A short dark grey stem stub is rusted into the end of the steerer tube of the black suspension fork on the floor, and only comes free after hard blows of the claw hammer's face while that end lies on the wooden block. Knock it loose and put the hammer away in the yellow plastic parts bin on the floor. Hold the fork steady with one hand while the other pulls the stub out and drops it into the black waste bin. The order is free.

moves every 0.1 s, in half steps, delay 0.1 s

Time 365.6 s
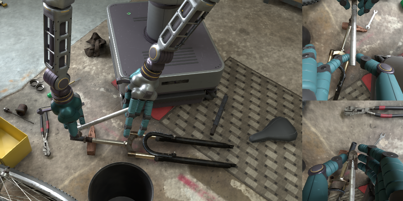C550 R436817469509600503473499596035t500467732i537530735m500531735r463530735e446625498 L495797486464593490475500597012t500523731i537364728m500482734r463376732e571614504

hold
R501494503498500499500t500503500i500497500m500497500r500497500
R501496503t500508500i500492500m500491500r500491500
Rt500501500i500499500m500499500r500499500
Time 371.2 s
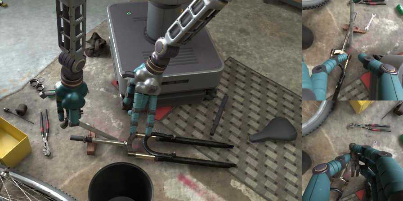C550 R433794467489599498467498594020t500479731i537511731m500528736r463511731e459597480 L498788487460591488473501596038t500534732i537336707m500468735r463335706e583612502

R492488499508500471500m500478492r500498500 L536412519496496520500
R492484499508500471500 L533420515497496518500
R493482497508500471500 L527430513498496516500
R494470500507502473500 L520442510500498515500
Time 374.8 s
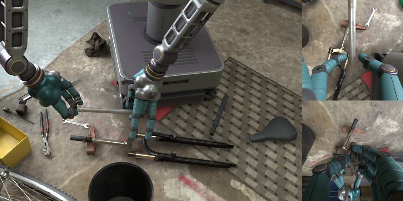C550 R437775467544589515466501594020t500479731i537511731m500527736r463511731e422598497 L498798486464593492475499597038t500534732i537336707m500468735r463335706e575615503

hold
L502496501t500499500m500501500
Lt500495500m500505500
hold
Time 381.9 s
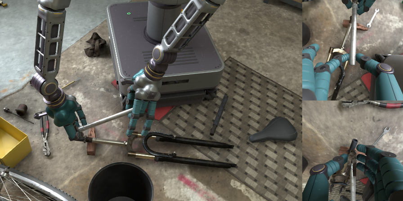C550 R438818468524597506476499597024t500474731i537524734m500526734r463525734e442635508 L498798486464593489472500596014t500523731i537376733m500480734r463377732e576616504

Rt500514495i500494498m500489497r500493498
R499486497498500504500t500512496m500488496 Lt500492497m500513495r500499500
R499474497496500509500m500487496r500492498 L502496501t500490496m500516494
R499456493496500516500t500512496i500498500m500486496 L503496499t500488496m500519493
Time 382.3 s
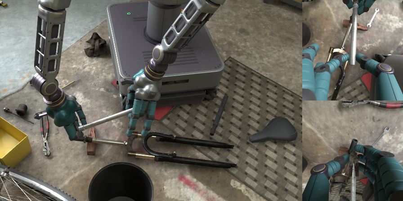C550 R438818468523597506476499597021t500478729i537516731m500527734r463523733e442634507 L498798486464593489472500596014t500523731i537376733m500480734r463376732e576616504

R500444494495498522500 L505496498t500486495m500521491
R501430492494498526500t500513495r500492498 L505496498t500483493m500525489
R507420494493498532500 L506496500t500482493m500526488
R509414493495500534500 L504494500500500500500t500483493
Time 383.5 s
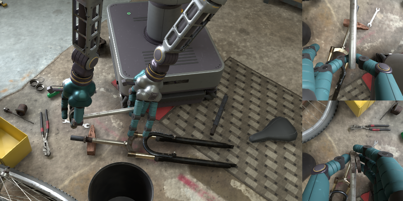C550 R438790466478597493473501596023t500476730i537514731m500527736r463524734e471595477 L500798485464593490472500596000t500515729i537378733m500492730r463377733e576616504

Rt500496500i500506501m500503500r500503500
Rt500492501i500513502m500505500r500507501 Lt500499499i500491492m500504499r500490492
Rt500492501i500513502m500503499 Lt500493496i500501501m500516494r500505504
R500496500i500510502 Lt500499500i500497497m500502500r500499499
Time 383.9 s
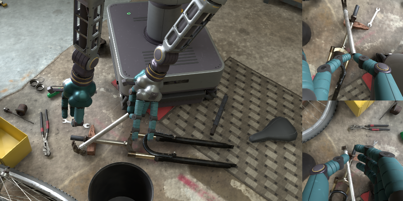C550 R438790466478597494474500596029t500472731i537520732m500530735r463527734e473595476 L500798485464593489472500596006t500517732i537339709m500483735r463337707e576616504

Ri500506501 Lt500498501m500501501
Rt500498501i500503501r500501500 Lm500500502
Lt500497501m500503501
Lt500499499m500502499
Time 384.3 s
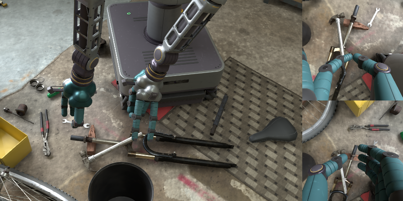C550 R438790466478597494474500596036t500467731i537531734m500532734r463531735e473595476 L500798485464593490472500596000t500515731i537339710m500488734r463337707e576616504

Rt500499500 Lt500491496i500500499m500514494r500506505
Lt500487494i500507506m500519491r500510508
Lt500493498i500515512m500510496r500510508
Lt500498500i500513510m500502500r500510508
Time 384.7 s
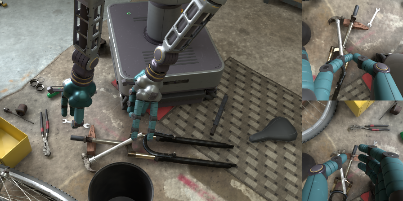C550 R438790466478597494474500596038t500466732i537531734m500532734r463531735e473595477 L500798485464593490472500596000t500513731i537344714m500490734r463341711e576616504

R499496502500504500500 L504492502t500501500i500508505m500500499
R498500504498510499500t500501500 L513480501501500498500t500512501i500496497m500489501r500499499
R498502504497518497500 L525464502t500519500i500486489m500477501r500490492
R497506507495528496500 L535450499500500496500t500525500i500484488m500469501r500486489
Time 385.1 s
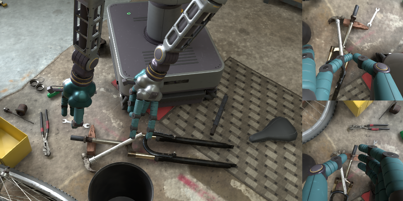C550 R438790466478597494477500597038t500465732i537531734m500532734r463531735e473596477 L501797486464593490472500596000t500515732i537359725m500487734r463350718e577614503

R495506507493534495500 L542442502502502496500t500524500i500491493
R495510511493536495500 L547436502502502494500t500517500i500493495
R496508509492536494500 L551434502504502495500i500494495
R496508509492536494500 L549434501505502493500i500493494m500499500
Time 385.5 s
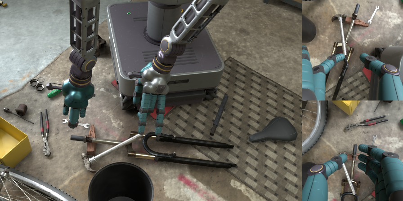C550 R437793467480598495499504600037t500466732i537531734m500532734r463531735e468597478 L509786486467594489473501596056t500542732i537346716m500458735r463336707e583603498

R494508508493536495500 L551434502505502493500t500501500i500492493
R494508508494536493500 L549434503505502493500
R497508507492536493500 L549436503505502493500i500496496
R495508511492536494500 L543440500
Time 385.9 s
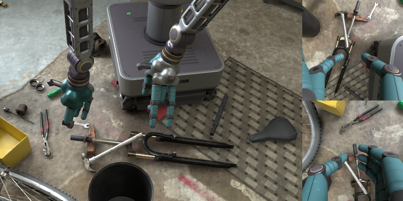C550 R436795469483598496525508596037t500466732i537531734m500532734r463531735e461599480 L519773486470595490473501596060t500546732i537338708m500457735r463336707e587587493

R496508509493536495500 L540448501504502495500
R496508509493536495500 L536456502504502495500
R494508508492536493500 L529462503
R494510510492536493500 L523468503503502497500
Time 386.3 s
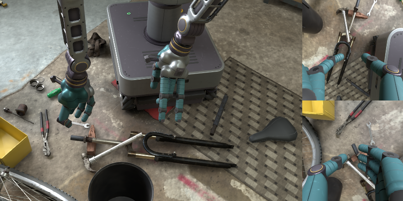C550 R435798470485599496550511586037t500466732i537531734m500532734r463531735e452601483 L527763486473596492474501597060t500546732i537336707m500457735r463336707e590575491

R493508508492536494500 L517476501502502496500
R497508507493536495500
R496508509494536493500e442518537
R497508507492536493500 L502496501
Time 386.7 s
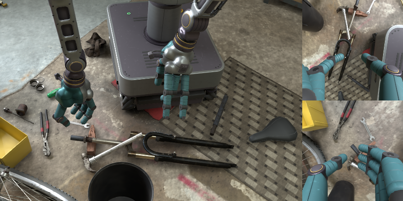C550 R434801472488599495571513569037t500466732i537531734m500532734r463531735e442604489 L530758487475596493475501597060t500546732i537336706m500457735r463336707e590569491

R492508510492536494500 L502496501
R496508509492536494500e434528555
R496510509492536493500e431532563
R494510508492536493500e431534569
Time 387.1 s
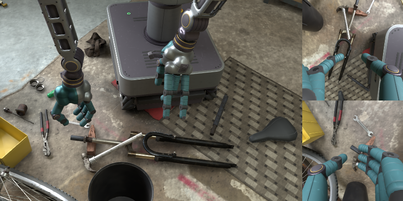C550 R433803474490599493587512548037t500466732i537531734m500532734r463531735e429607497 L530758487475597493475500597060t500546732i537336706m500457735r463336707e589569490

R494508508490536494500
R496508509490536494500e444538574
R496510509490536494500e448542580
R497512507492536493500e453548584
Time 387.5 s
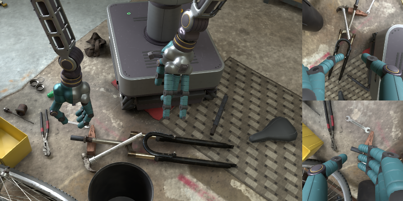C550 R432806476491599491597510523037t500466732i537531734m500532734r463531735e417614510 L530758487475597493475500597060t500546732i537336706m500457735r463336707e589569490

R495518507492532494500e465552581
R494532504493524495500e492556557
R497548501493514497500e519558534
R497558497496506498500e538558513
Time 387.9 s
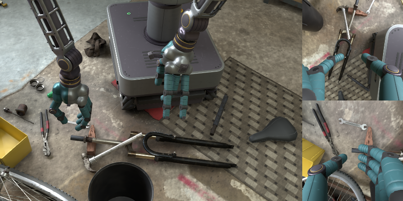C550 R431810477493599490600507500037t500466732i537531734m500532734r463531735e411622524 L530758487475597493475500597060t500546732i537336706m500457735r463336707e589569490

R498554495e546554504
R498544495497500501500e543544500
R499528497
R501512498
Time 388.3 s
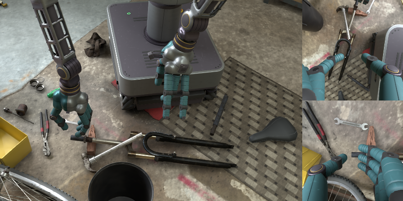C550 R430822476494599489600506497037t500466732i537531734m500532734r463531735e419632525 L530758486475597493475500597060t500546732i537336706m500457735r463336707e589569490

hold
hold
hold
hold
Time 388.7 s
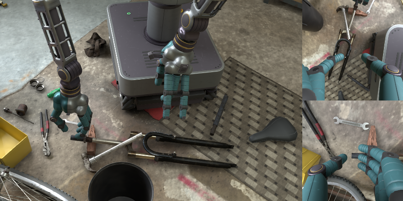C550 R430824475493599488600506497037t500466732i537531734m500532734r463531735e420634525 L530758487475597493475500597060t500546732i537336706m500457735r463336707e589569490

R502498501
R503502503
R503506503
R503506503
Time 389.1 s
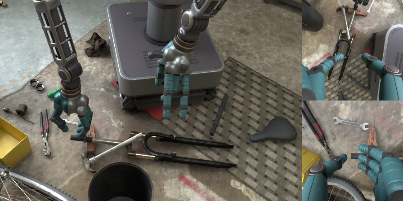C550 R431825476493599488600506497037t500466732i537531734m500532734r463531735e421635525 L530758487475597493475500597060t500546732i537336706m500457735r463336707e589569490

R504506502
R502506501
R502508501
R499508502
